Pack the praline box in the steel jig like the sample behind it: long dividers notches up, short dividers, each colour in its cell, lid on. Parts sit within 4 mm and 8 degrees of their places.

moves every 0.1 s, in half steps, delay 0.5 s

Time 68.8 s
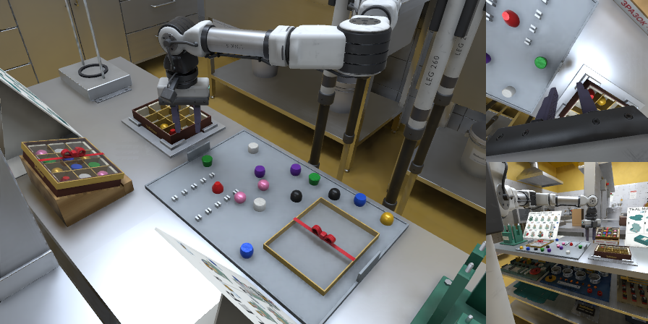C540 R470634436500600500400500498037e559569410

hold
hold
hold
hold
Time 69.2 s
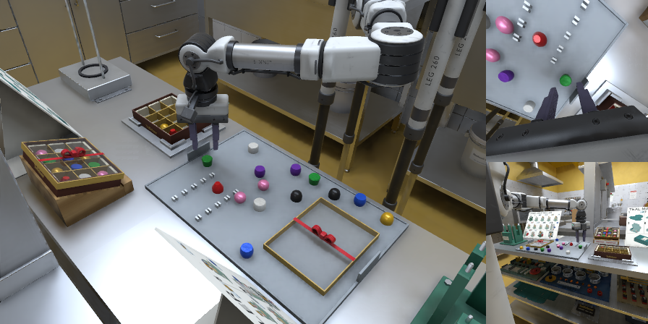C540 R478640428500600500400500498037e565572409

hold
R498512498500500500497
R499522496
R501528496
R500524498
R500514500
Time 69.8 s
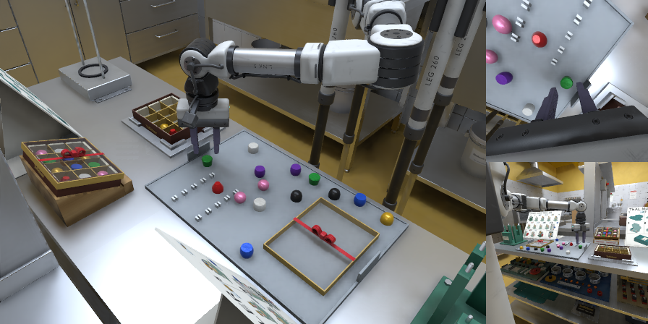C540 R478640428500600500400500498037e565572409

hold
hold
R500500500500500500497
hold
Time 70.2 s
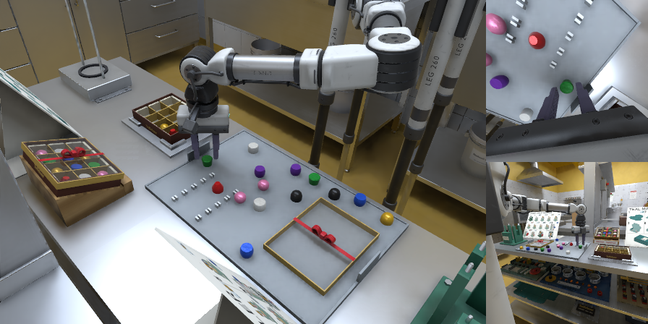C540 R478645427500600500400500498034e565575409

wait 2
R500500500500500500497
hold
R500500500500500500497
hold
